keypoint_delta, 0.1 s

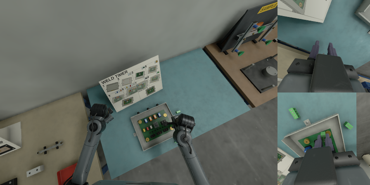R 238 788 67, 1 100 0, 21 0 -98, 14. L -203 777 121, 0 100 0, 65 0 -76, 32. Base. Camera 1714, 0 93 36, 100 0 0

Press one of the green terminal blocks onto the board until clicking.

R471505483495501491499500507 L500500500 B500500500
